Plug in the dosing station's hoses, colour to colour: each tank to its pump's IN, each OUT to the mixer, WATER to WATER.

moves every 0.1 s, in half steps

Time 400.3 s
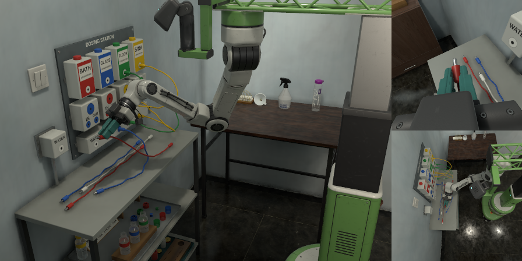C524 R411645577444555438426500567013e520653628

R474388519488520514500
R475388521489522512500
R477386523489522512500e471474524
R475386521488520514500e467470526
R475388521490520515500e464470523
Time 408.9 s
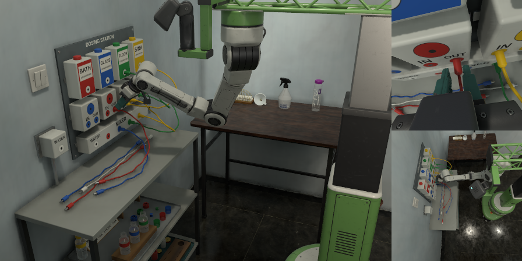C524 R412650664439575527540500592023e520649634

R530442423498488499500
R518452405500484500500e496502495
R504478395500478500500e496508488
R496510392500472500500e500518473
R489538391498468499500e505528459
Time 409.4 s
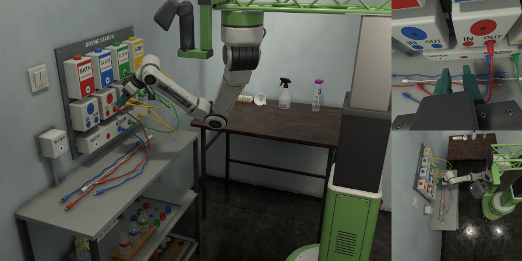C524 R416642640435575516524500597023e520651631

R485552396498468499500e509530453
R484562402500468500500e513528450
R485568408500466500500e516528453
R484572412500464500500e516524457
R484576420499464502500e514520463
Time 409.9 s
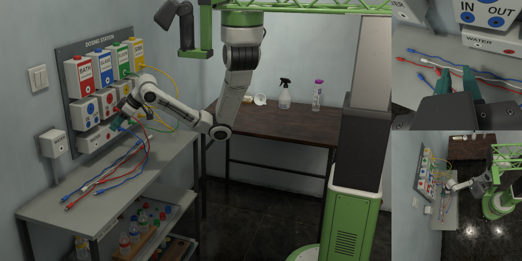C524 R413657616434575498497500600023e524659618

R484580430499462502500e514514473
R487582439498462499500
R487584449498462499500
R484590454500464500500
R482590463500472500500
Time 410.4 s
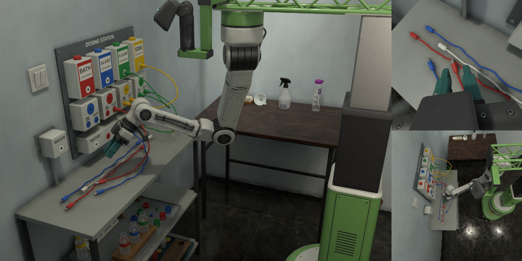C524 R408682598439575473460501592023e525661614

R484584471500480500500
R488566482500490500500
R490546490500496500500
R493524495e496498502
R498510499e499496504
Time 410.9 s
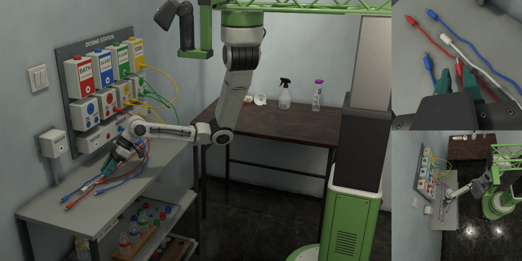C524 R404697593442575467451501587023e523660614

hold
hold
R500498500
hold
R496500499
R482506494502496501500
